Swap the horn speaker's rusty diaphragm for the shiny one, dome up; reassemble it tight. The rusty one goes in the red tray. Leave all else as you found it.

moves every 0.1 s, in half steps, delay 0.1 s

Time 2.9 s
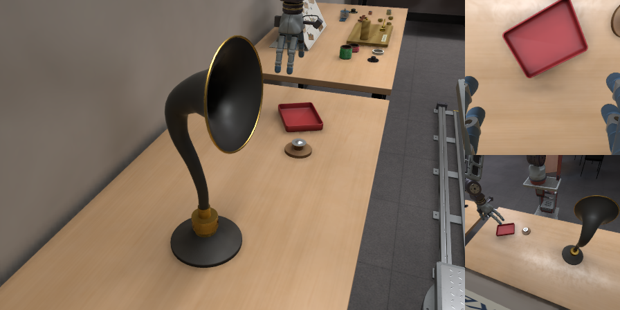C532 R539618570499600500464500407126t518426647i518574647m482574647r482426647e596492528

hold
R494498488496504497500t500504500i500496500m500496500r500504500
R481494467488510495500t500507500i500493500m500493500r500507500
R468490447481516489500t500510500i500490500m500490500r500510500
R460486431476520488500t500510500i500490500m500490500r500510500
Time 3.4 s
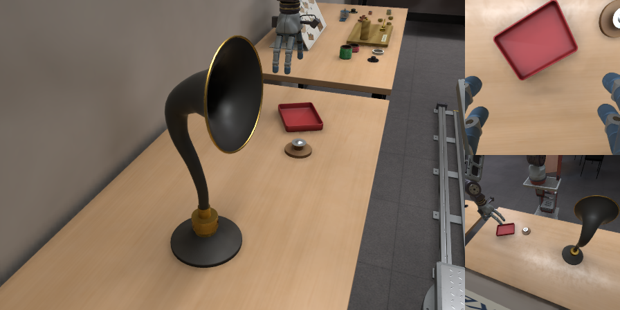C532 R536617565502600494459496409121t518431647i518568647m482568647r482432647e595493528

R454484425473522487500t500509500i500490500m500490500r500510500
R453484423472522485500t500507500i500489500m500489500r500511500
R455486422472522485500t500505500i500489500m500489500r500511500
R457486421473522487500t500505500i500491500m500491500r500509500
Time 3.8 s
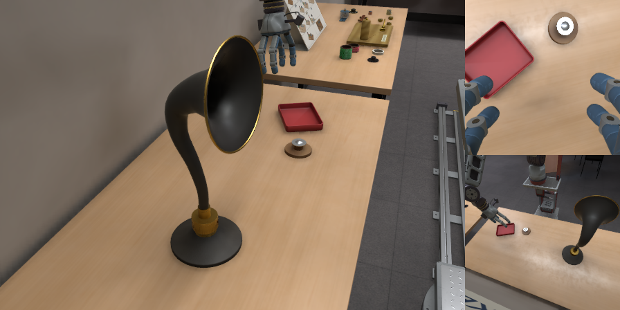C532 R527613548510596474444484419097t518443647i518555647m482555647r482444647e588498525

R456486424473522487500t500506500i500496500m500496500r500504500
R456488424470522486500t500507500i500497500m500497500r500503500
R456486424470522486500t500502500i500492500m500492500r500508500
R456486424473522487500t500514500i500472497m500472497r500528497
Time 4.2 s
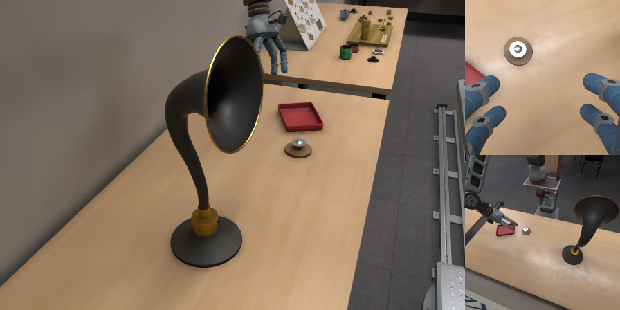C532 R518610530514587453430475433083t518450647i518549647m482549647r482451647e581505523

R456486424473522487500t500499500i500500499m500500499r500500499
R456486424471522488500t500500499i500505500m500505500r500495500
R455488422470524486500i500515501m500515501r500485501
R457488421472524485500
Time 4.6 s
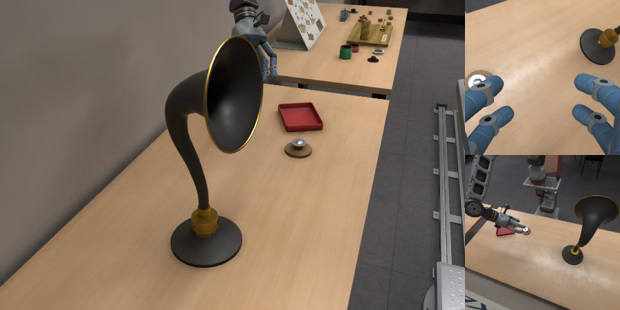C532 R508606513513575435417472451075t518452647i518543647m482543647r482457647e575511521

R457488421473522487500
R458486423473522487500
R456488424473524487500
R458488423471524488500
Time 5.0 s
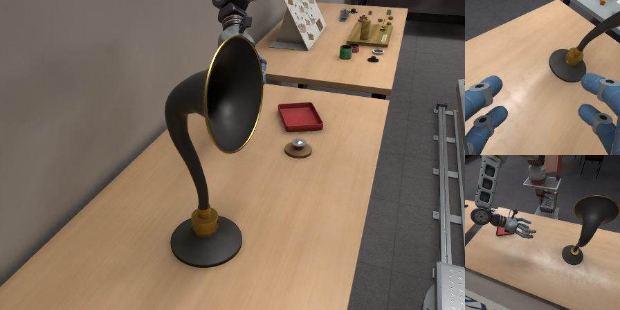C532 R499603495508559420408474472080t518452646i518548647m482548647r482452647e570518517

R457486421471522488500
R457488421472522485500
R457488421472522485500
R460488422473524487500
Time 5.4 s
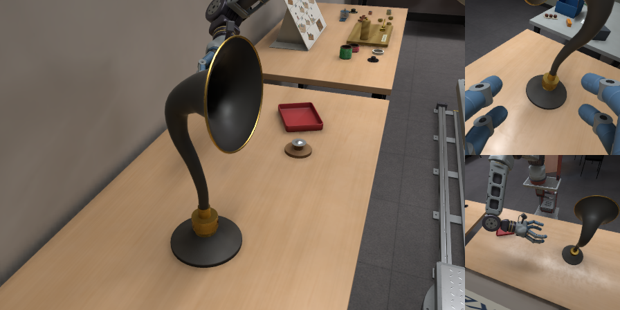C532 R489600478499541409402480492080t518452646i518548647m482548647r482452647e566523513

R459488420473524487500
R459486420473524487500
R459486420473522487500
R459486420473522487500
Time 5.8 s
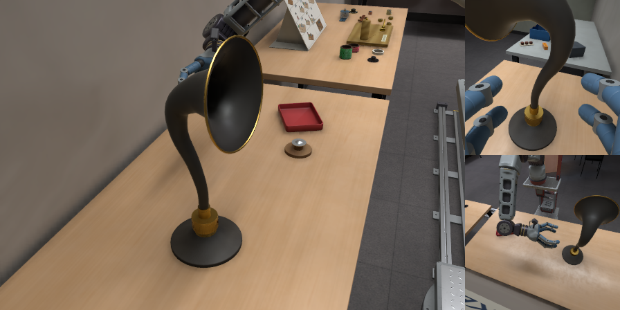C532 R480596461486523404401491512080t518452646i518548647m482548647r482452647e562526506

R464492426477518490500
R473498435486512494500
R484502456
hold
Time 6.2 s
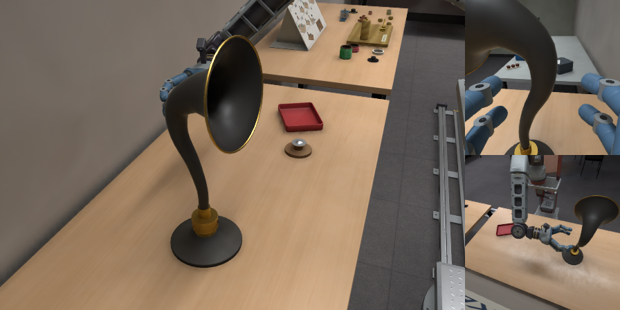C532 R472594446477510403403500523080t518452646i518548647m482548647r482452647e560528497

R501500497
hold
R500500500t500502501
R497502490t500505501i500497500m500497500r500503500
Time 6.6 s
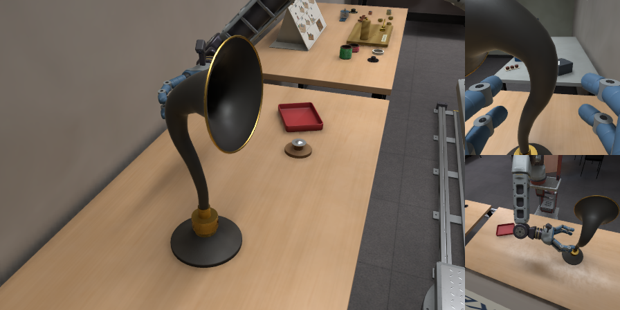C532 R472595444477510403403500524080t518452646i518548647m482548647r482452647e560529496

R493502472t500509501i500494500m500494500r500506500
R490502458t500511500i500490500m500490500r500510500
R490504454t500505500i500494500m500494500r500506500
R490504454t500509498i500484498m500484498r500516498
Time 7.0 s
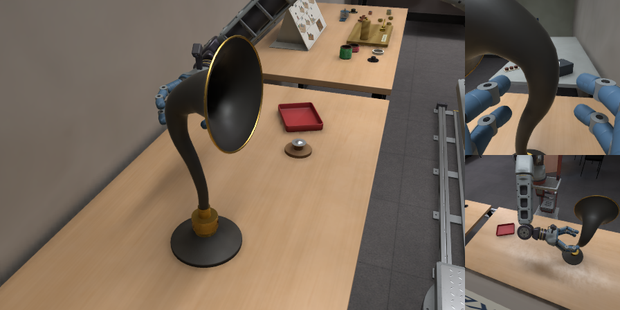C532 R471595438477510403403500524064t518462647i518541647m482541647r482459647e559529493

R490504458t500501500i500499500m500499500r500501500
R493502470500498500500t500502500i500498500m500498500r500502500
R498500488i500502500m500502500r500498500
hold
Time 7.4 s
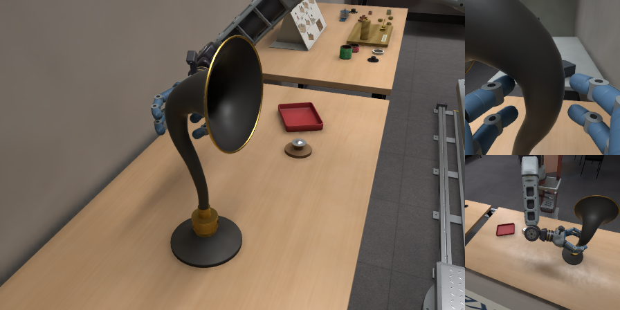C532 R469596430478510403403500523055t518465647i518536647m482536647r482464647e558531488

Ri500499500m500499500r500501500
hold
Rt500504500i500497500m500497500r500503500
Rt500505500i500495500m500495500r500505500
Rt500505500i500495500m500495500r500505500
Rt500506500i500495500m500495500r500505500
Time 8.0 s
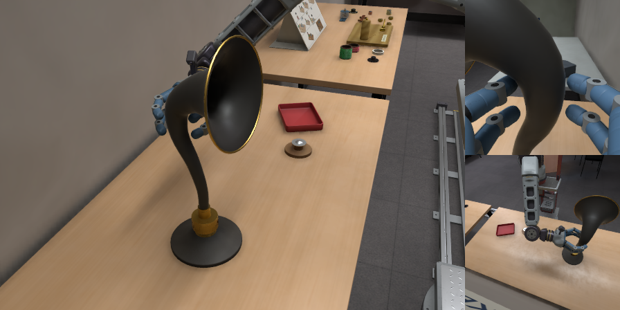C532 R469596430478510403403500523048t518469647i518532647m482532647r482468646e558532488

Rt500506500i500495500m500495500r500505500
Rt500506500i500495500m500495500r500505500
Rt500500499i500499500m500495500r500505500
Rt500499499m500495500r500505500
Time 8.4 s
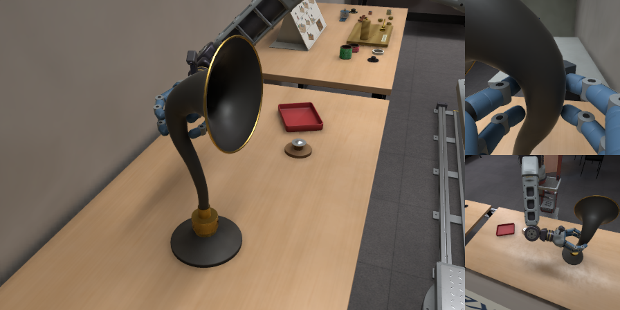C532 R469596430478510403403500523040t518472647i518529647m482526647r482474647e558532488

Rm500495500r500505500
Rm500499500r500500499
Rt500515496i500479494m500481493r500520493
Rt500528489i500461482m500463481r500538481
Rt500536483i500452472m500453471r500548471
R500500500
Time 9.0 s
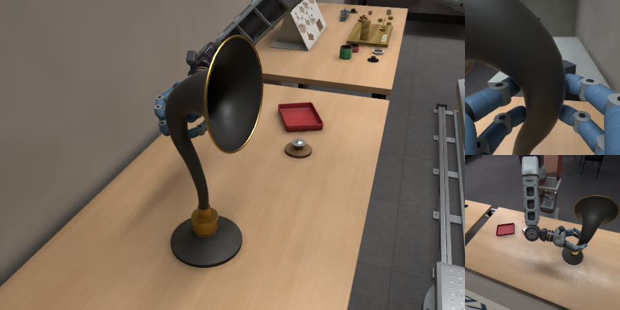C532 R469596430478510403403500523037t518474646i518526646m482522646r482477646e558532488

Ri500453473r500546472
R500498500
R500492500
R498484501
R498474501
R499464503
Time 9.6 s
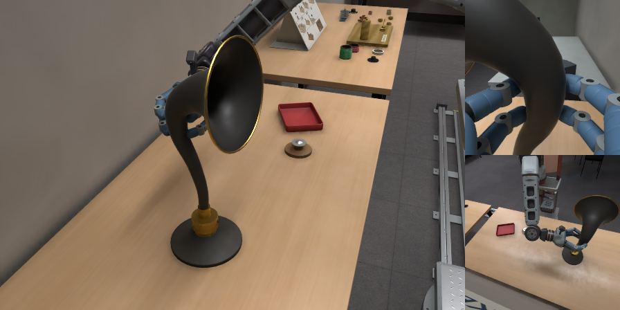C532 R469595430478511403403501523036t518474646i518526646m482522646r482477646e558531487

R501468502
R500474500
hold
R500498500499500498500
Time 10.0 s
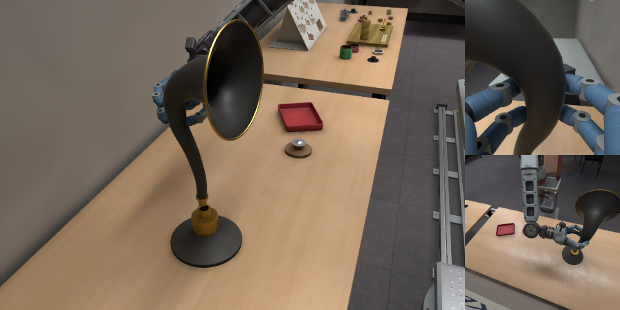C532 R469588430477511403403500523036t518474646i518526646m482522646r482478645e559527488

hold
R500498500
R500496500
R500494500
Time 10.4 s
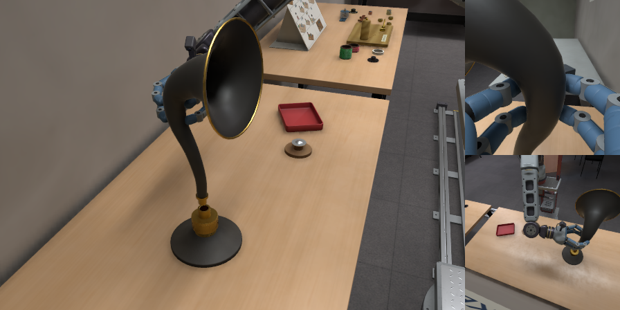C532 R469588430478511403403500523036t518474646i518526646m482522646r482478645e559526488

R502490499497498504500
R504484498497494513500
R512494496498488521500
R522510491497486529500
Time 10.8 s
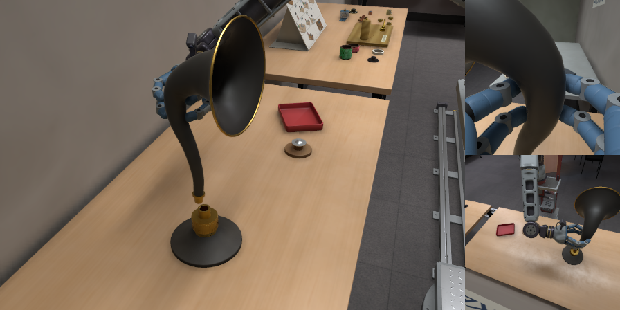C532 R470586430480508402402494520036t518474646i518526646m482522646r482478645e560526488

R529524487496484531500
R533526485496482531500
R534530487496482531500
R534526487497484533500
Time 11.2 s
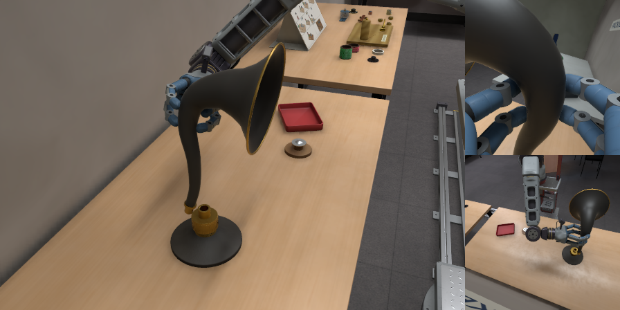C532 R476591427491503400405471508036t518474646i518526646m482522646r482478645e558532487

R534526487497484533500r499545473
R531526486496482531500
R531528486496482531500
R533526485496484531500
